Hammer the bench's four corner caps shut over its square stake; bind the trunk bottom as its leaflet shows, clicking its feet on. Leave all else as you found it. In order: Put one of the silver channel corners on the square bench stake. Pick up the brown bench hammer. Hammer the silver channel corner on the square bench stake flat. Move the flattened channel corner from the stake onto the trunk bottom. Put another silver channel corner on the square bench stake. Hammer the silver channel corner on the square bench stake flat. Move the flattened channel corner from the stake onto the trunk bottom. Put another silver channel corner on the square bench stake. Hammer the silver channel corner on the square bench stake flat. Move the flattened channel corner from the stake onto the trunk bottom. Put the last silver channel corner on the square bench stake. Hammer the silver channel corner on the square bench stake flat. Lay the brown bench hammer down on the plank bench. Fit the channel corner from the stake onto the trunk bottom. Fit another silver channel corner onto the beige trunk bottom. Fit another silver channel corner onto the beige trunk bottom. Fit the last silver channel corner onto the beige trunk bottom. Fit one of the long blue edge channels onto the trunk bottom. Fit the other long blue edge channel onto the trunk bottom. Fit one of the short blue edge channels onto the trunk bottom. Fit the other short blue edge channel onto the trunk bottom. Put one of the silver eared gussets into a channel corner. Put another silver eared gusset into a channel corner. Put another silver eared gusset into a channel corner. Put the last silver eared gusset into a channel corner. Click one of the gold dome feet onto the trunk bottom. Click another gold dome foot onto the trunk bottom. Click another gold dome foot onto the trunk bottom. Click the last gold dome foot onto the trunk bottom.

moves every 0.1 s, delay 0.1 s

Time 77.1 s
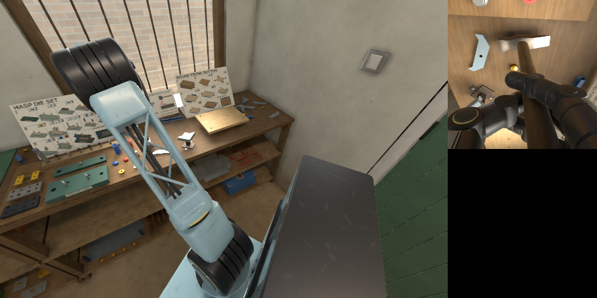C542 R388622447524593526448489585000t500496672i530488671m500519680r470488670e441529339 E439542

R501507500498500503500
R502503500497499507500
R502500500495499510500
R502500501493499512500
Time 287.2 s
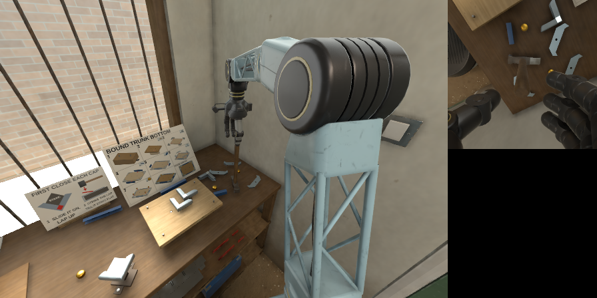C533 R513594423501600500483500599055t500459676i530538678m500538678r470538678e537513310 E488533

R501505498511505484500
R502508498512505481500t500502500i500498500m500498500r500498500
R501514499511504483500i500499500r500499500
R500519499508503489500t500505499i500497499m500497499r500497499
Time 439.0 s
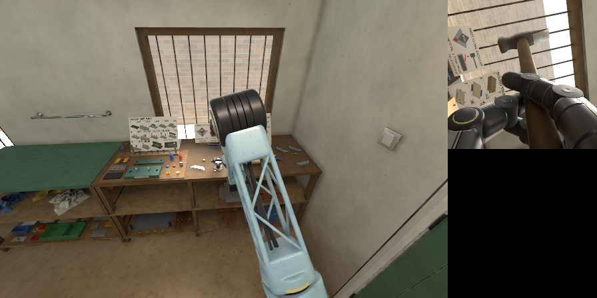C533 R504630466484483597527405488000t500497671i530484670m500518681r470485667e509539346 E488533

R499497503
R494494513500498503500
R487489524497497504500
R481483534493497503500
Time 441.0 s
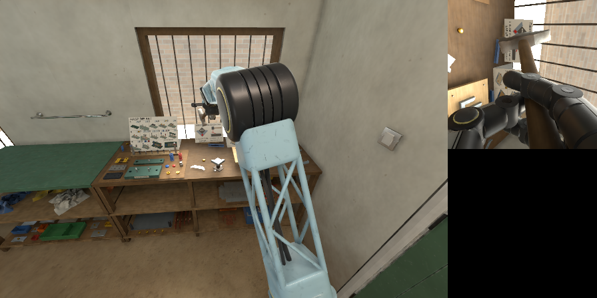C533 R478589488492561579492421561000t500497671i530485671m500519681r470484667e514523325 E488533

R444485441486498492500
R453486436486501492500
R460490437486504492500
R469495443488505493500
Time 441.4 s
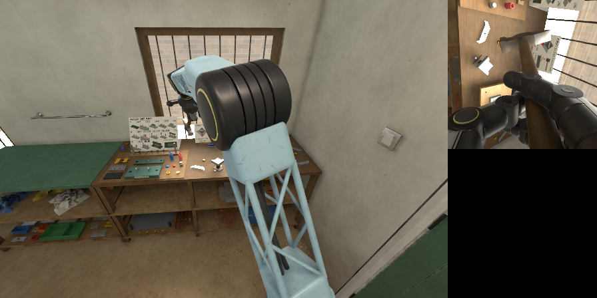C533 R456584460503578562482439577000t500498671i530486672m500519681r470484667e506521314 E488533

R479498453490504494500
R488499464493503495500t500518488i500519509r500499500
R492500476495502497500
R496501488498501499500
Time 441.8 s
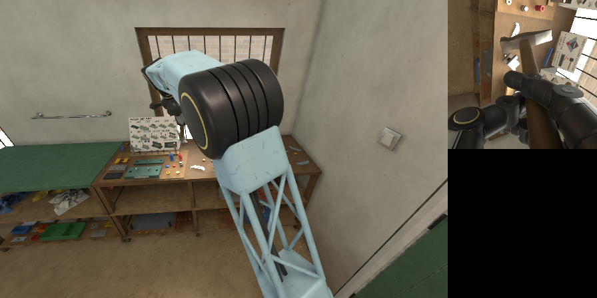C533 R450584444512584552481450585000t500498671i530486672m500520681r470484667e503520310 E488533

hold
hold
hold
R499498499501500500500t500517488i500517508m500479492
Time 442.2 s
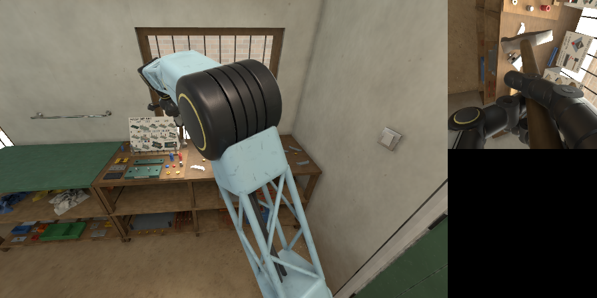C533 R450584443512585551481451585000t500499670i530487672m500520681r470484667e503520310 E488533

hold
B503500496
R500498499501500501500 B510500487
B520500473
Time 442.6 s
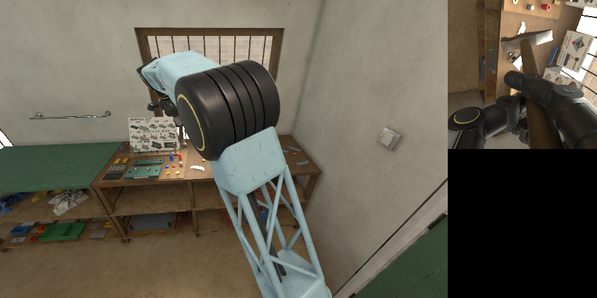C533 R450584443513585551480452585000t500499670i530487672m500520681r470484667e502521311 E488533

R503499503 B529499460
R503499503 B538498448
B545497440
R502498501 B551497434
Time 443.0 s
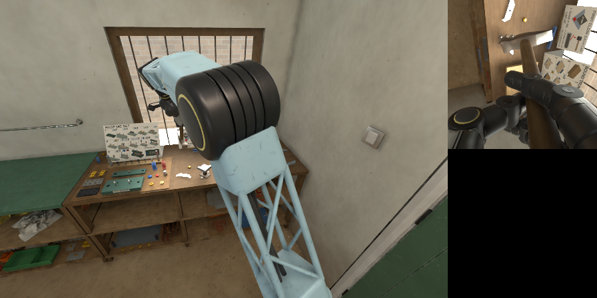C533 R450584444513585551480452585000t500499670i530487672m500520681r470484667e503521311 E488533

B554496429
B556496425
R502498501501501501500 B557496425
B556496428
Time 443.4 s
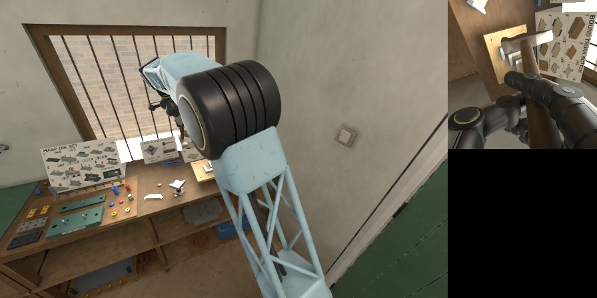C533 R451584444513585551481452586000t500499670i530487672m500520681r470484667e502521306 E488533

R500498499501500501500 B552497432
B546497440
R500496497i500516507m500480492 B539498448
B531498459
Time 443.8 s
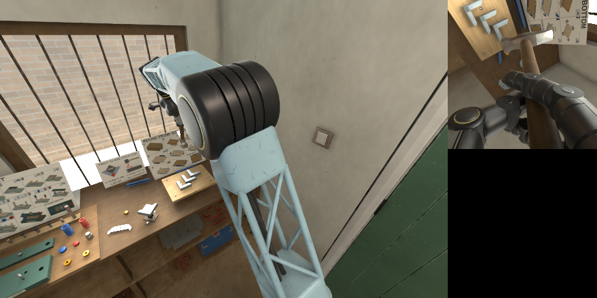C533 R451584444513585550481452586000t500499670i530487672m500520681r470484667e503521310 E488533

B522499471
R499497497 B513499484
R497497496 B508499498
B512500511
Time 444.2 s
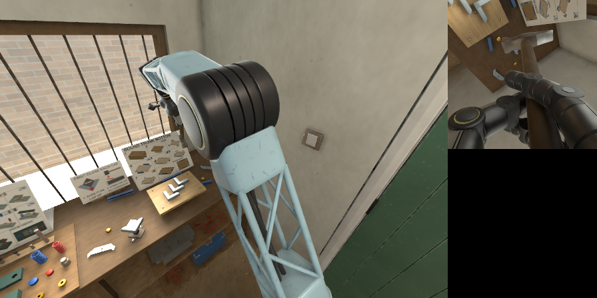C533 R450584444513585550481453586000t500499670i530487672m500521681r470484667e502521310 E488534

B524500524
R499499501501499501500 B537501537
R499499501 B548502549
R497498498 B557503558
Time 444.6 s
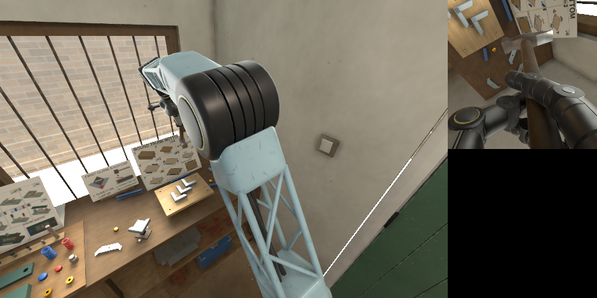C533 R450584443513586550480453586000t500499670i530487672m500521681r470484667e502521311 E488533

B563503562
B567504565
R500498500 B567504566
R498497498502500500500 B564504563
